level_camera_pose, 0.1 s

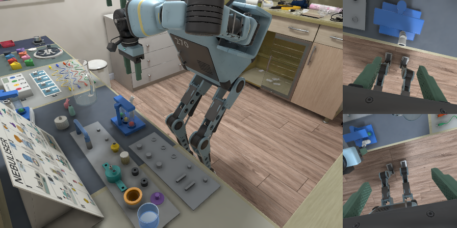R -220 179 969, 0 100 0, -63 0 78, 110. L -149 400 807, 2 100 -1, -64 2 77, 65. Base. Camera 613, 0 60 80, 100 0 0
R445545492500600500437500578110 L463600452502600499436502577065 B500500500

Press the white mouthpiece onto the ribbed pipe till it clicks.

L466597454502600499436502577090
